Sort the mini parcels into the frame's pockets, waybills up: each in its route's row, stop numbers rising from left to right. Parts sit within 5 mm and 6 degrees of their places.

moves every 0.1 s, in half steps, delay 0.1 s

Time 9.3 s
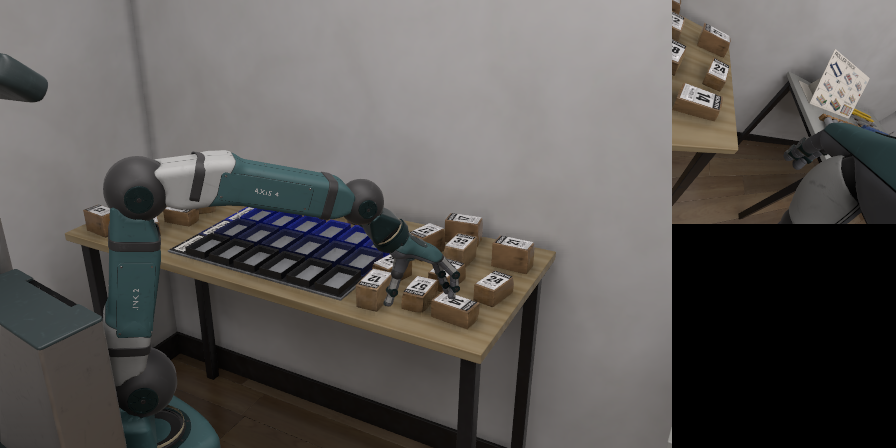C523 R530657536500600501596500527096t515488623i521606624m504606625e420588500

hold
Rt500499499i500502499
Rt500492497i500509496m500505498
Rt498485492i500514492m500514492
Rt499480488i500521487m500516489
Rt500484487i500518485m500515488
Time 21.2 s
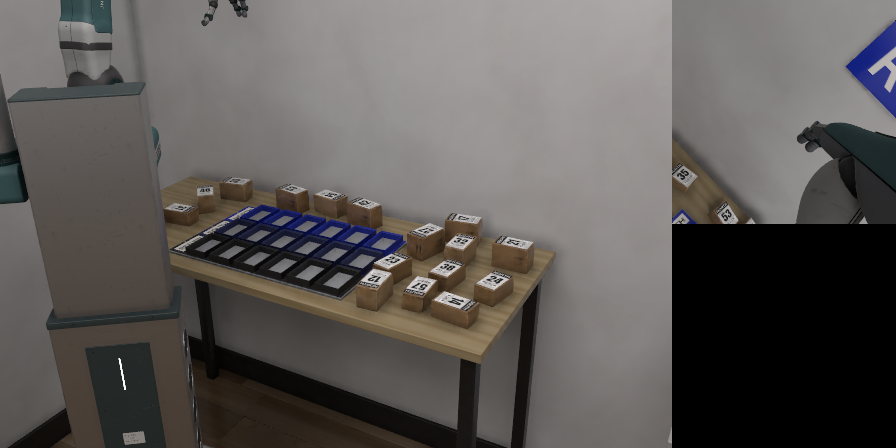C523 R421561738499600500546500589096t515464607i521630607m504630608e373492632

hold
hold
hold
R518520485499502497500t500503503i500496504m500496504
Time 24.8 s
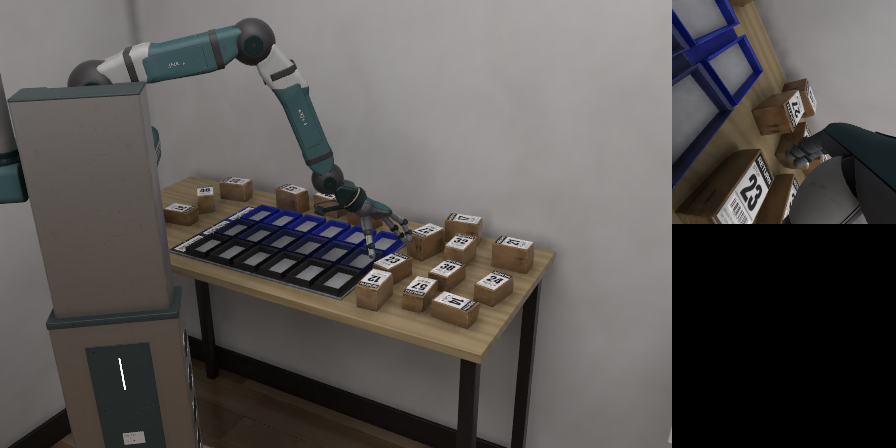C523 R524685646535586463573500569096t515485622i521608623m504608624e451557637

R503524499
R502532501499498497500
R502528501
R500520500
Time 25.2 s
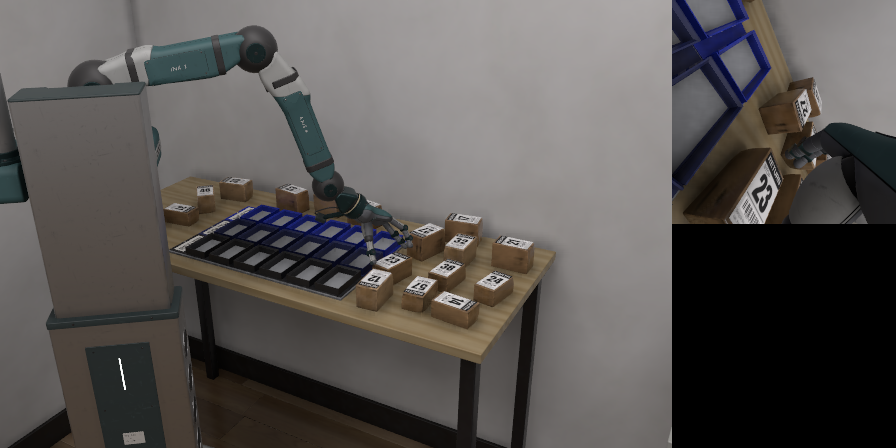C523 R525690646536585463572500570096t515485622i521608623m504608624e452563637

hold
hold
hold
R499502502
R500506500
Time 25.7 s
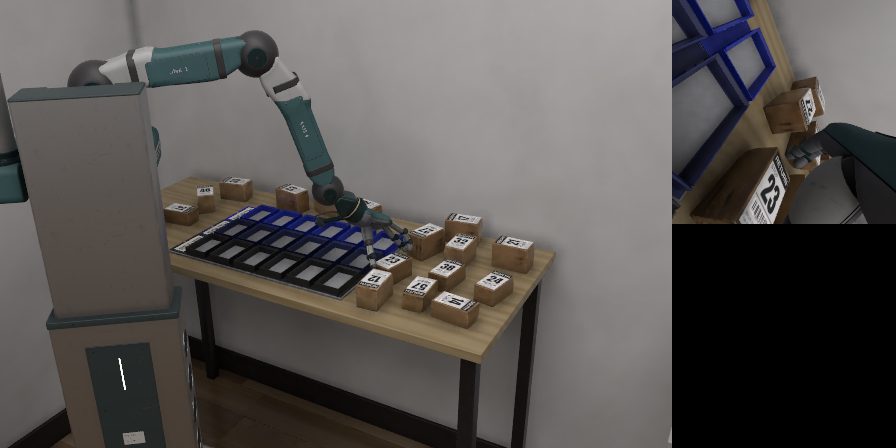C523 R525691646536585463572500570096t515485622i521608623m504608624e452564637

R500510500
R500512500
R500512500t500505502i500493502m500495501
R500512500
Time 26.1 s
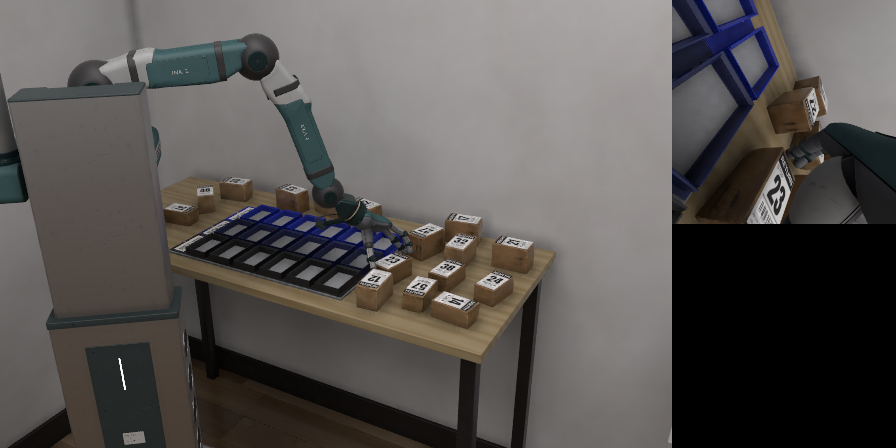C523 R525694646536585463572500570096t515486622i521606624m504607625e452566637

R500510500t500505502i501500500
R498510499t500503501i500504499m500495500
R498512499t500498499m500495500
R500512500m500495500
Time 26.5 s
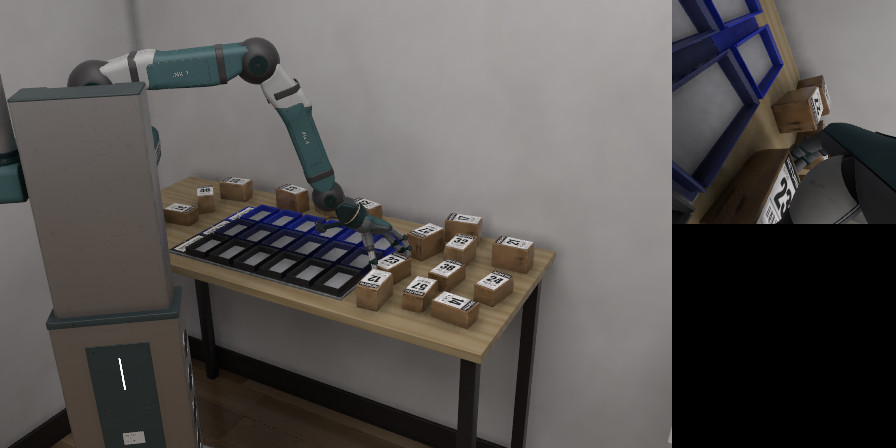C523 R525696646536585463572500570096t515489623i521608623m504601625e452568637

R500512500t501504501i500496501m500499500
Rt501513504i500492503m500499501
Rt501519504i500490503m500497500
Rt502517504m500496500
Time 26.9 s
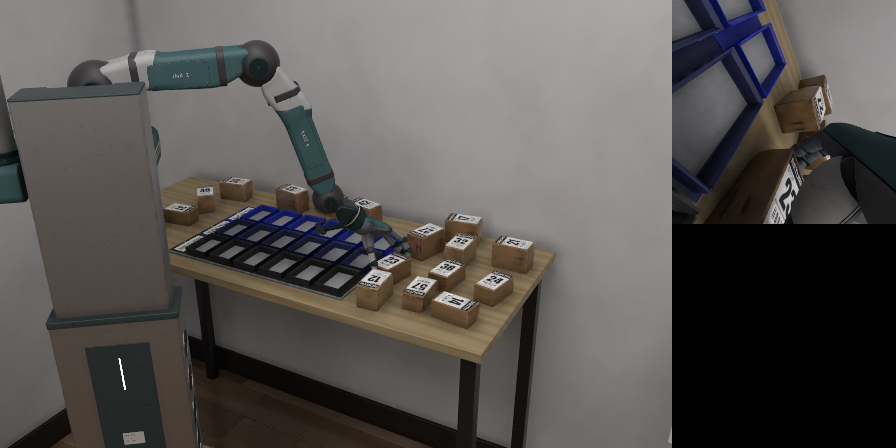C523 R525697646536585463572500570096t513492624i520607624m504601625e453569637

Ri500489503m500495500
Rt503516503
hold
R502508501504506505500
R504508500516520513500
R505508498528532520500
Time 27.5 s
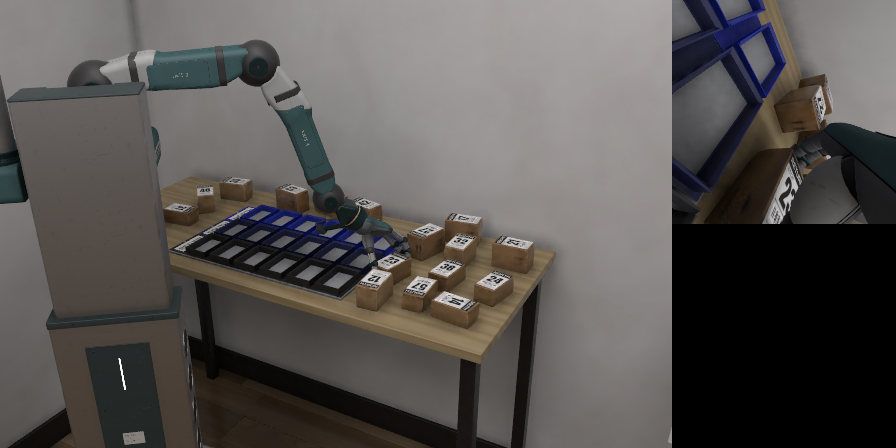C523 R525697646533587464574500568096t513492624i521605624m504601625e453569637

R506508497533542523500t505516504m500494501
R507506495534546521500
R506504494536548518500t508516504
R506506494535548515500
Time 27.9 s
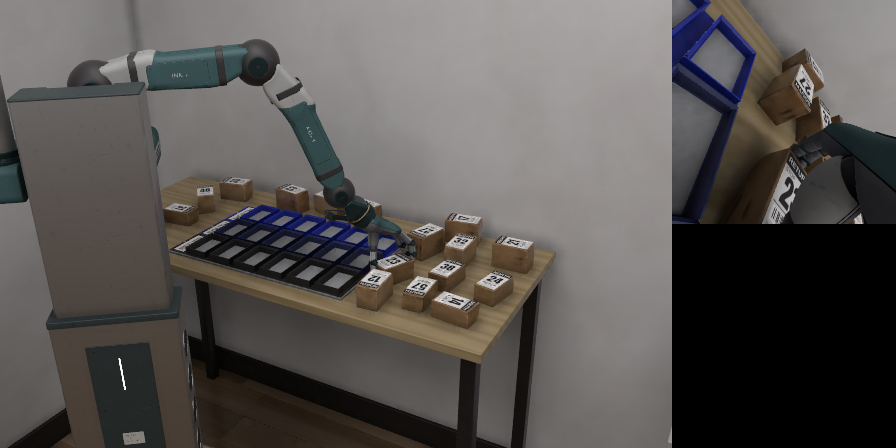C523 R526697646511597478590500544096t511491624i522605624m503602625e453568635

R503506495533548511500
R500504496527538506500
R499498497515522502500
R499482497
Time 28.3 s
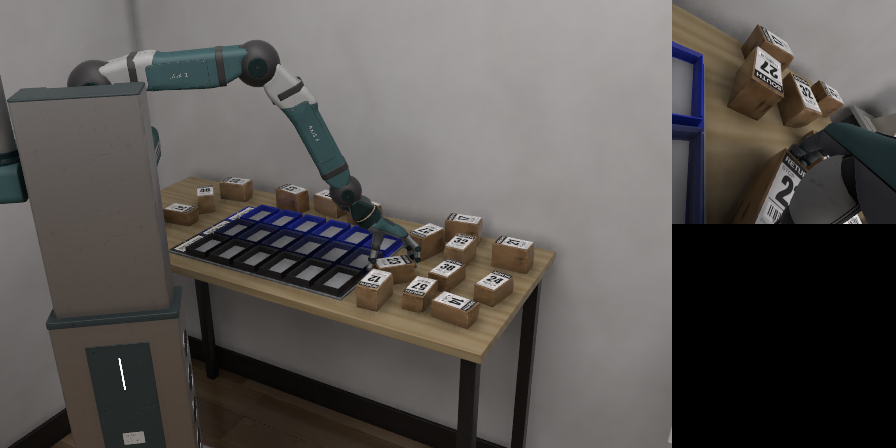C523 R526697646501600497599500517096t515491624i522605624m503602625e453568633

R501454498
R484434507500498500500t499516503
R449432522500494500500
R414450535497488501500
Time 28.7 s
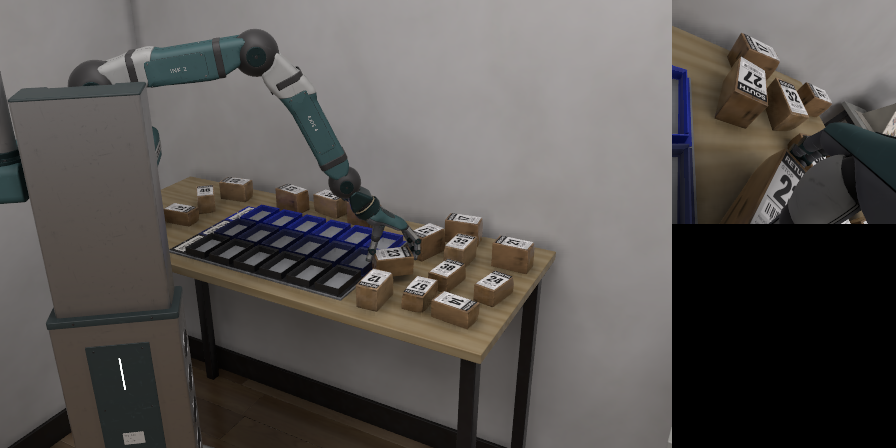C523 R523687647501600498599500516096t518492625i521605624m503602626e451556634

R391472545496484500500t498515503
R378488551496480500500
R374496554497480501500
R371500555497478501500
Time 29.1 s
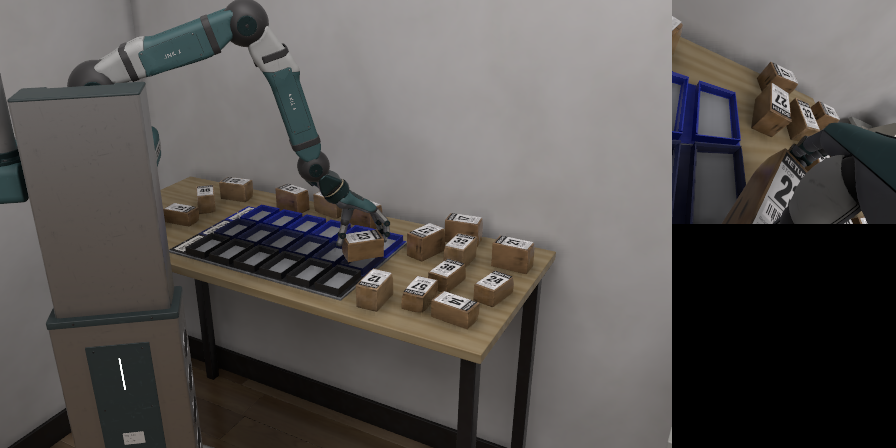C523 R501682655502600496596499528096t516492624i521605624m503602626e446545641

R372502553497476501500
R372502553497474498500
R372502553498474499500t498516503m501492500
R372502553497472501500
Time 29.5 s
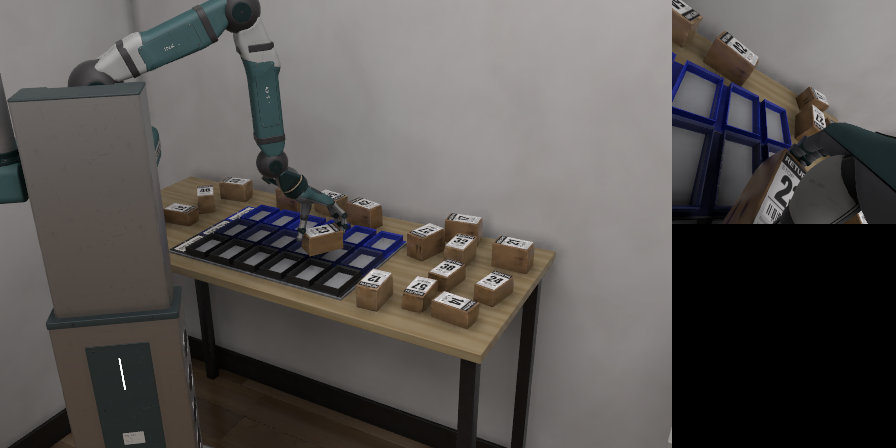C523 R475682665504600494590499544096t516492624i521605624m503602626e441541652

R371500552497468501500
R369500551498466499500
R368502548498464499500
R368506544498464499500
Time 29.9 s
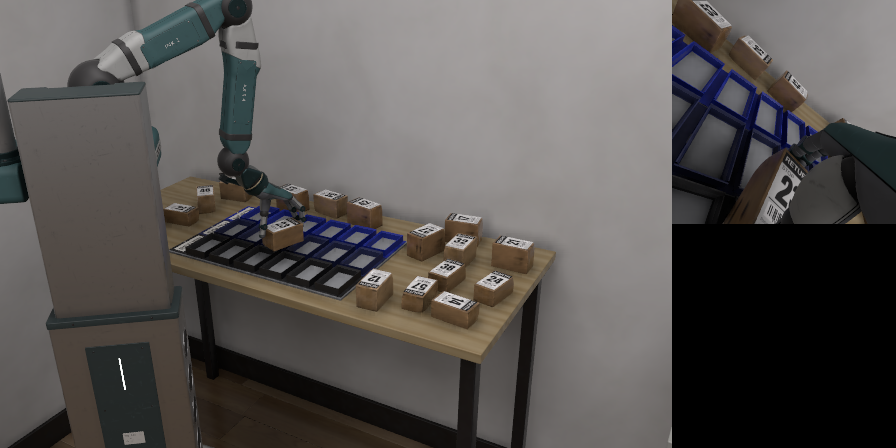C523 R449682675507600493578499562096t514492624i521605624m504602625e434542666

R369512539498462499500
R383518534498464499500
R409526525498470499500
R441524515500480500500
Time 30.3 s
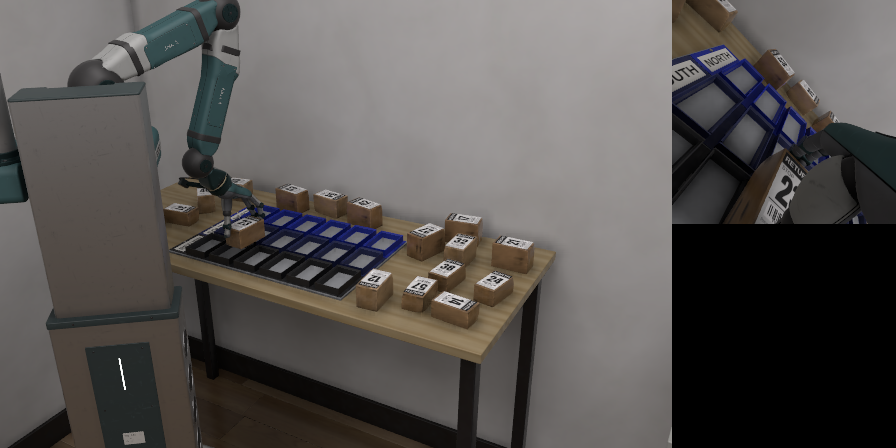C523 R425684681510599493559499580096t514492624i521605624m504602625e425550681

R472514510
hold
hold
hold
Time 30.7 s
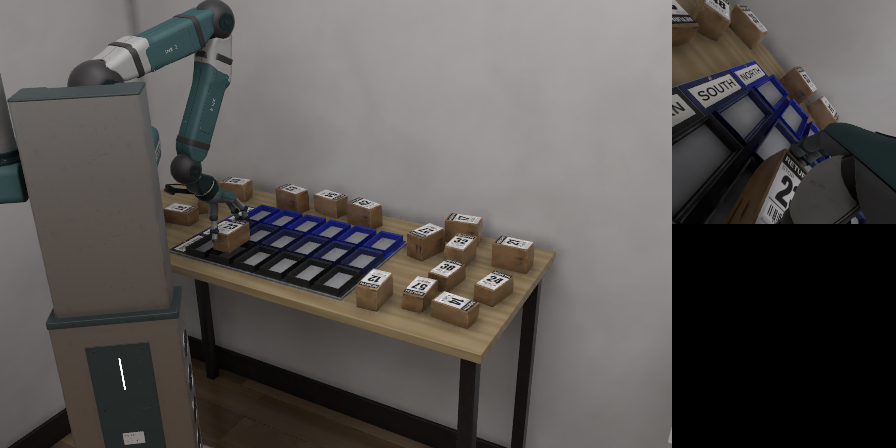C523 R420687683510599494555499584096t514493624i521605624m504602625e423552684

R500500500
R500502500
R499508502
R498514503502502501500
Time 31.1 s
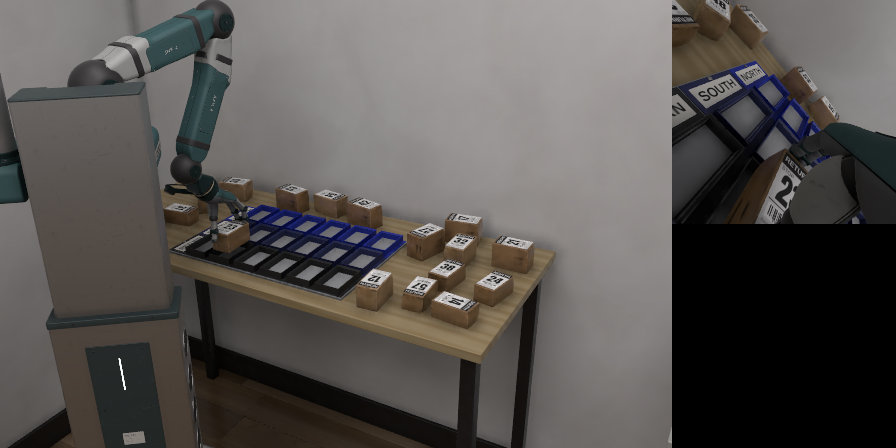C523 R420688683510599494555499584096t514493624i521605624m504602625e423553684

R498520503
R499524502
R500528500
R500526500500500500500t500512502i499493502m501493500
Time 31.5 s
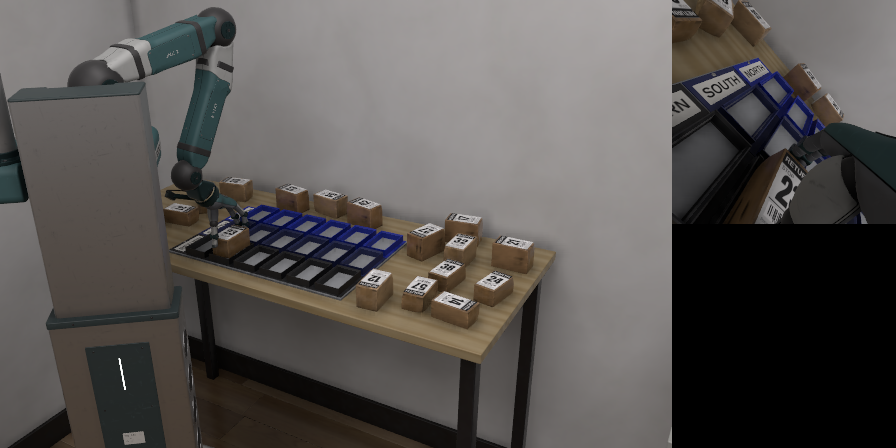C523 R419693684510599495555499583096t514493624i521605624m504602625e424559686

R500518500t500504501i500497501m500497500
R500504500t500499500i500501499m500501500
Rt500498499i500503498m500503500
Rt500499500
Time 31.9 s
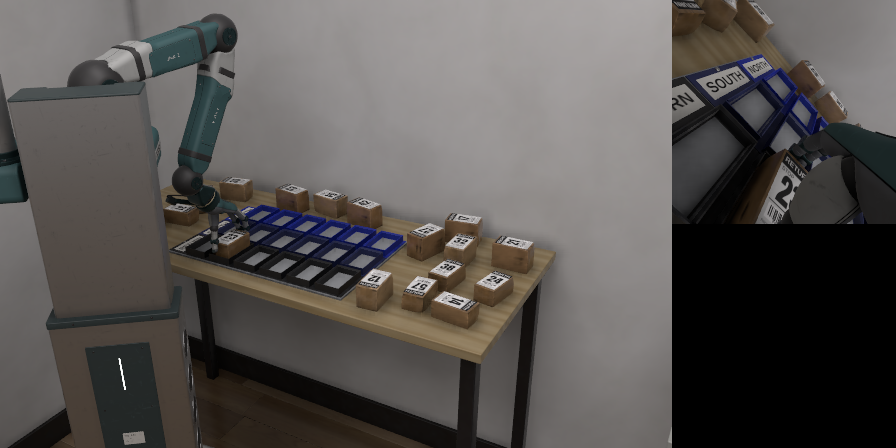C523 R419695684509599495555499583096t514489623i521606623m504603625e424561686

R500498500
Ri500498501
R500500500i500496502
Ri500496502
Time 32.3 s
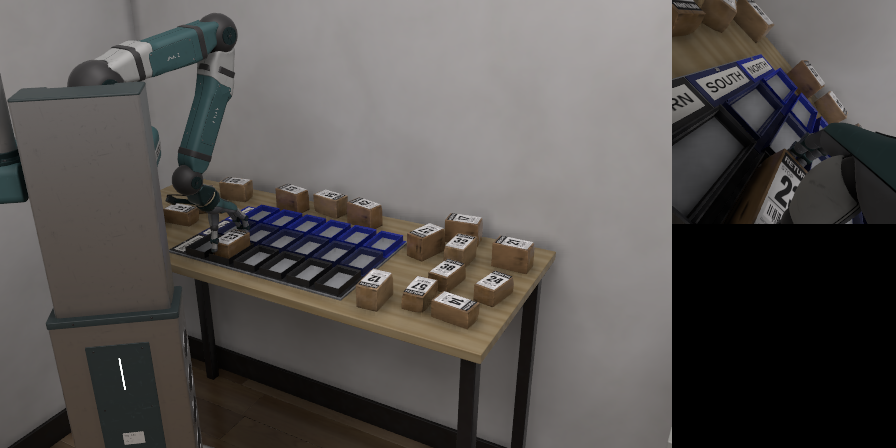C523 R419694684510599495555499583096t514490624i521606623m504604625e424560686

R500498500
R497474505500498500500i500498501
R490448513500494500500t500499500i500499501m500503500
R472436542499478497500t501491496i500508497m500509496
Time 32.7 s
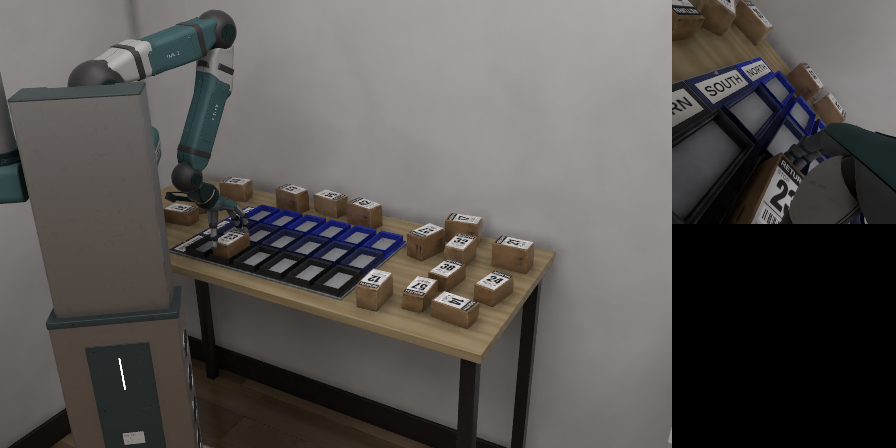C523 R419689685510599495554499584096t514489623i521604625m504605625e422555686

R447438571498462495500i500508496
R424454593497452494500i500507496
R407474597497448494500i500505497m500502499
R397488591499446493500t500499499i500505497
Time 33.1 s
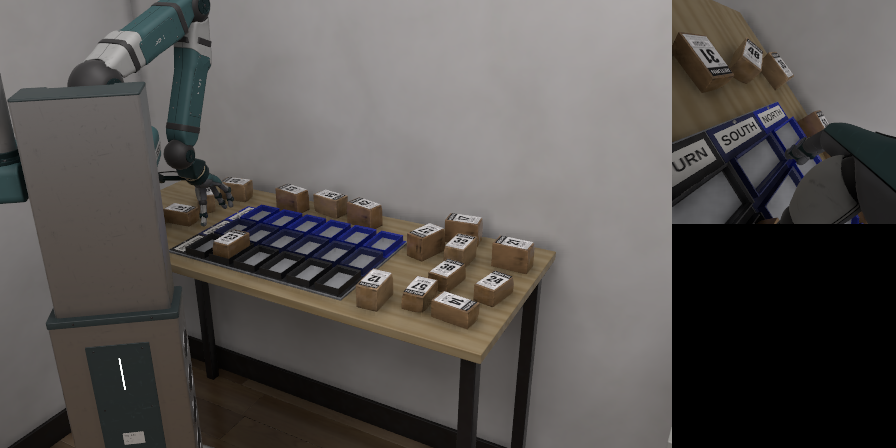C523 R405680701515599497525499597096t515481620i521609623m504613621e403542693

R387496584499446493500i500504497
R380500576501448494500i500504497
R374500567501450494500i501504497
R370500558501450494500i501504497
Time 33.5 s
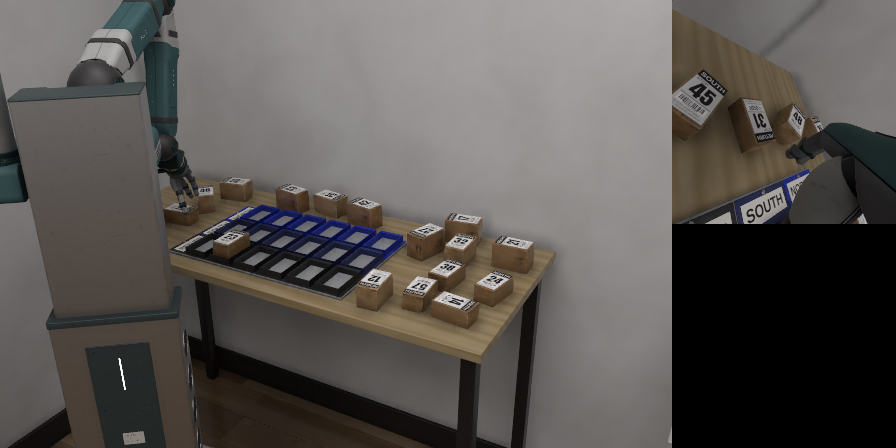C523 R383679717521598504488499599096t515480619i521609623m504613621e381540699

R366502552503452495500i500504497
R363502545504452493500i500504497
R361502537504452493500i500504497
R360502530504452493500i500504497
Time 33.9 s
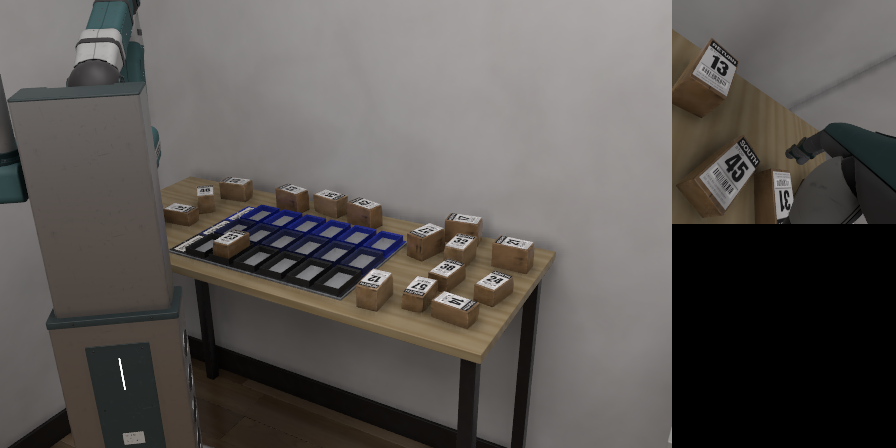C523 R357679727524596513455499590096t515480619i521609623m504613621e360540700

R358502524504454493500i500504497
R359504520507454492500i500504497
R364508514507456492500i501504497
R388516509506466494500i501504497
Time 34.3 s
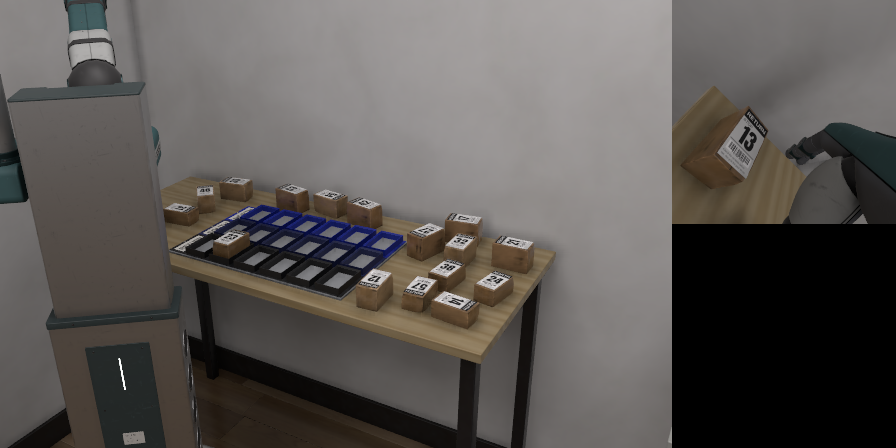C523 R329680732524594524429500571096t515480619i521609623m504613621e342541696

R417522505504476497500i500504497
R453518502503486499500i500504497
R479508500i500504497
Ri500504497
